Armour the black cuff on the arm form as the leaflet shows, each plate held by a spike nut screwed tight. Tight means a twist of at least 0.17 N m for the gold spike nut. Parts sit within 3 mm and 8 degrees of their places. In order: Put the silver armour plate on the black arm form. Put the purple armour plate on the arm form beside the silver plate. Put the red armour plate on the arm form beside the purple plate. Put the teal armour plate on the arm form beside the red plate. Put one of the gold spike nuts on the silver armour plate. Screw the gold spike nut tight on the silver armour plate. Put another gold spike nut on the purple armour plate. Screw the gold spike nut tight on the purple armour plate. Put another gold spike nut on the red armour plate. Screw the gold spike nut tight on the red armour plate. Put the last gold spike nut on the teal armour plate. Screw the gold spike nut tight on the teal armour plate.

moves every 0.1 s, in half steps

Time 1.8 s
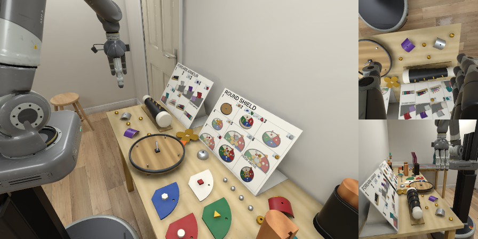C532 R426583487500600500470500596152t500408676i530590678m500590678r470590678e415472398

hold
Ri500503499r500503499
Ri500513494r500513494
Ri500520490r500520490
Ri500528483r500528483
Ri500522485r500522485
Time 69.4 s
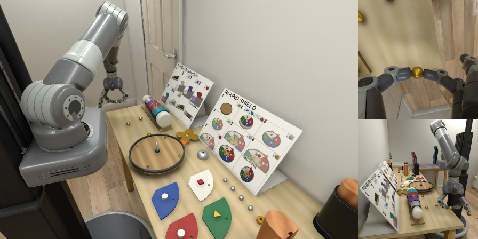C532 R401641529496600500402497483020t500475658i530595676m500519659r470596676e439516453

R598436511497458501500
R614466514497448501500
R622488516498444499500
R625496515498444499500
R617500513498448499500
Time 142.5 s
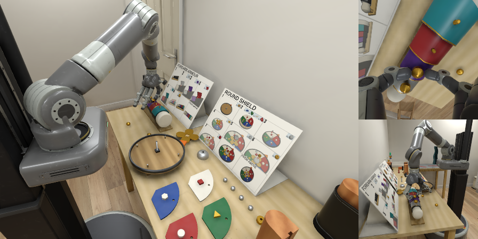C532 R460635523498600497446497416023t500475658i530625657m500521660r470624657e467516440

Rt500499500m500495500
Rt500503498i500497502m500492496r500498502
Rt500509494i500493506m500484491r500495505
Rt500514492i500493506m500479487r500493506
Ri500492506r500492506
Rt500514494i500492506m500479489r500492506
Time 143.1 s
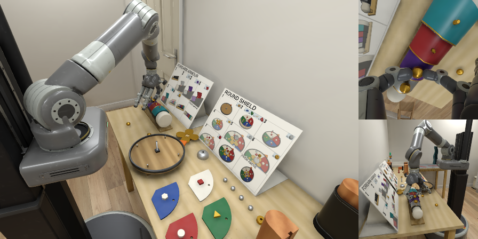C532 R460635523498600497446497416018t500477657i530617663m500518659r470617663e467516440

Ri500492506r500492506
Ri500492505r500492505
Ri500492505r500492505
R498504499500508500500t500513493i500492505r500492505
R498506499500516500500i500492505r500492505
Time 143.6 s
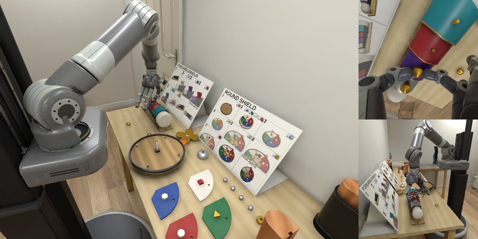C532 R460635523498600497445497417017t500478657i530606671m500518659r470607670e467515440

R498510499500528500500i500493504r500492505
R498512499500538500500
R500512500500540500500
R498512499500540500500
R500512500497542501500i500498500
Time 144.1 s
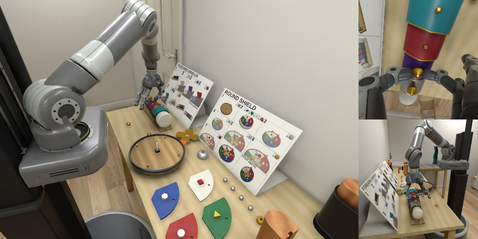C532 R460635523497600499420497439017t500478657i530598675m500518659r470598675e466514440

R501512498497542501500
R501512498500542500500i500498501r500500499
R501512498500542500500
R501512498500532500500
R502512496498522499500i500498501r500497501
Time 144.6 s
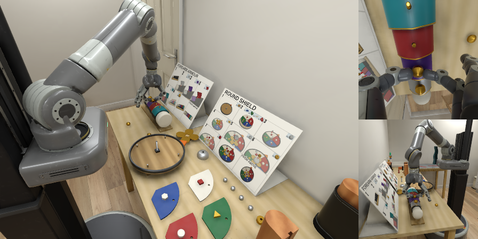C532 R460635524496600500405497471017t500478657i530596676m500519659r470598675e464513441

R501512494498516499500
R500512496500516500500e505504498
R500512496500516500500
R500512496499518502500
R500512496497528501500
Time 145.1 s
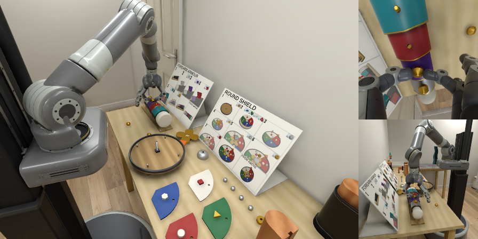C532 R460635524497600500402497483017t500478657i530595677m500519659r470595676e464513440

R502512496498534499500
R502512496500524500500
R500512496500510500500
hold
hold
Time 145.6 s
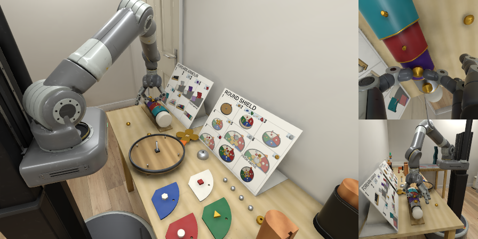C532 R460635524496600500400496500017t500478656i530595677m500518659r470595676e463512441

R501506494t500506497m500489495
R501502494t500501500m500499500
R500500496t500499500m500501500
R500500496t500497500m500502500
Rt500496500m500502500
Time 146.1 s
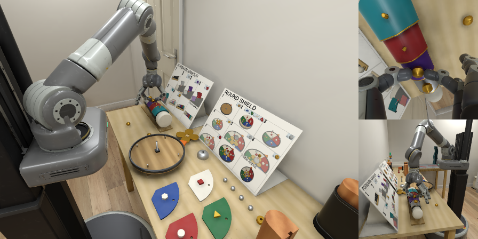C532 R460635523496600500400496501021t500476657i530595677m500521659r470595676e463512440

hold
hold
Rt500500499
R500500500500494500500t500501500
R500500500500468500500
R500500500500440500500t500500501i500509496m500502500r500509496
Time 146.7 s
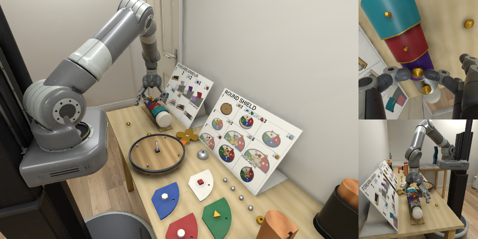C532 R460635523496600500400496496024t500474656i530595677m500522660r470595676e464512440

R500500500500422500500i500517491r500516491
R500498500500416500500i500517490r500517490
R501500498500420500500i500512492r500516490
R501500498500430500500i500511492r500512492
R500500500500448500500i500511491r500510492
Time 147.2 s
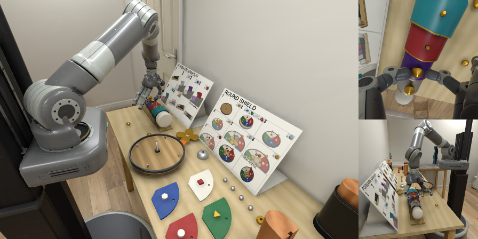C532 R460635523497600497434496425027t500474657i530615665m500524660r470617663e467516440

R500500500500468500500t500500501
R500500500500484500500i500504496r500504496
Ri500505496m500501500r500503498
hold
hold
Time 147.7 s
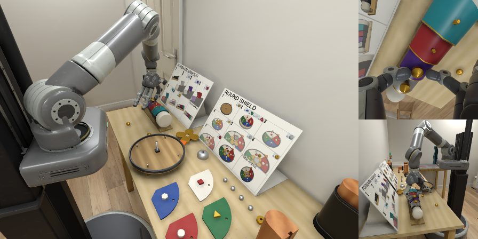C532 R460635523498600497446496416027t500474658i530621660m500524660r470625657e467516440

Rt500505500m500495500
Rm500495500
Rt500501500i500502498r500500499
Rt500499499m500499500
Rt500504497i500500499m500493496r500499500
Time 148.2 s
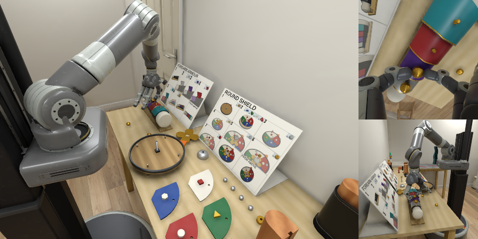C532 R460635523498600497446496416022t500475658i530622659m500521660r470621660e467516440

Rt500510495i500497502m500485492r500498502
Rt500514493i500494505m500479489r500496503
Ri500494505m500481490r500494504
Rt500514493i500495504m500480490r500493505
Ri500496503r500492505
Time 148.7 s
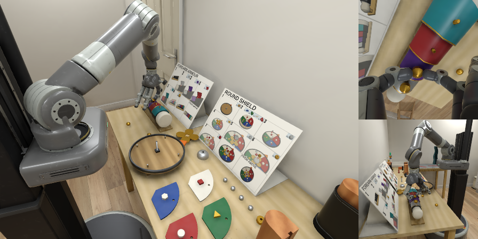C532 R460635523498600497446496416018t500477657i530613667m500518659r470613666e467516440

Ri500496503r500492505
Rt500514493r500492505
Ri500498501r500492505
R500502500500504500500r500492504
R500506500500512500500
